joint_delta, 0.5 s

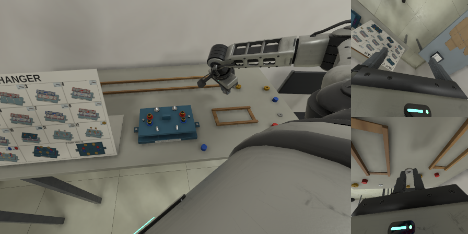R joints 62 78 -84 101 -125 85 -55, 367 -515 894, -4 -47 -88, 100 -9 0, 19. L joints -21 142 39 63 132 -113 10, 411 368 1353, 0 0 -100, 0 100 0, 110. Torso joints 462. Base. Head -36 52. Camera 100 -44 1328, 50 -36 -79, -59 -81 0

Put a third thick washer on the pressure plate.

R545353494640527685705481 L500500500499500500500500 B500500500
